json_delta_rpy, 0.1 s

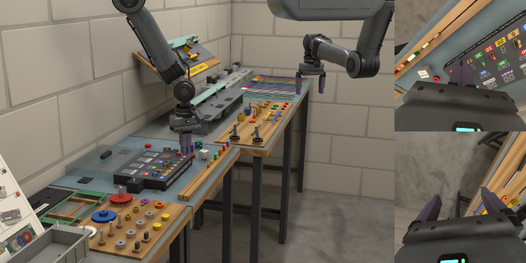R 504 -217 175, 0 0 -100, 0 100 0, 94. L 129 400 77, -1 0 -100, -22 98 0, 4. Base. Camera -1393 677 610, 94 -20 -29, -21 -98 0

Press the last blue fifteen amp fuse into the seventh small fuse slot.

{"left": {"position": {"x": 8.6, "y": 7.6, "z": -0.5}, "rotation": {"roll": 0.0, "pitch": 0.1, "yaw": 10.7}, "grip": 0.00}}
